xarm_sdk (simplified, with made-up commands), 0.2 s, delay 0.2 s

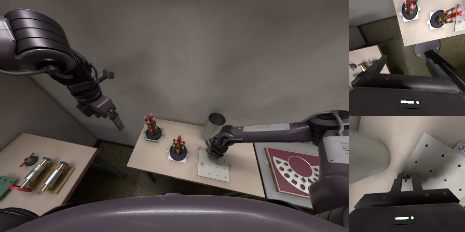R 418 -240 31, 25 -9 -96, -90 -38 -20, 25. L 394 241 404, 0 0 -100, -50 -87 0, 110. Base. Camera 131 -1 757, 62 -1 -78, -2 -100 0
right.set_servo_cartesian([418.3, -239.8, 30.8, -168.3, -10.2, -69.2])
right.set_gripper_position(195)
left.set_servo_cartesian([393.8, 240.5, 404.4, -179.9, 0.2, -30.0])
left.set_gripper_position(850)
base.move(0.0, 0.0, 0.0)

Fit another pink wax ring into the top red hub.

right.set_servo_cartesian([418.4, -239.5, 37.5, -168.3, -10.1, -69.2])
right.set_gripper_position(156)
left.set_servo_cartesian([393.7, 240.6, 404.4, -179.9, 0.2, -30.0])
base.move(0.1, 0.0, 0.0)
